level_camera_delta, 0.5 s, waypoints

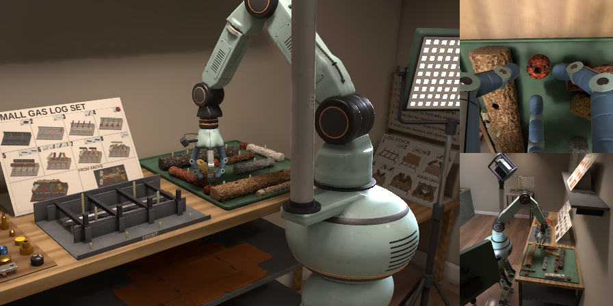R -46 573 1595, 4 99 -12, -12 13 98, 44, tips 0 -31 147, 26 15 147, -26 15 147. Base. Camera 636, 1 30 95, 100 -3 0

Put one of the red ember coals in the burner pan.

R501536499501500500501t500500500i500500500m500500500
